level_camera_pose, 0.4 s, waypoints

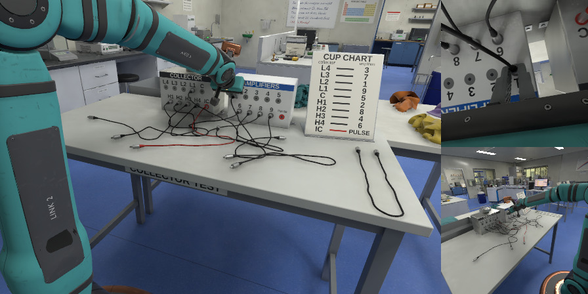R 58 250 994, 28 58 76, -94 0 34, 12. Camera 364, 1 43 90, 100 -3 0
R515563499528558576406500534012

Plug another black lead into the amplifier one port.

R515562501528558577406499535000
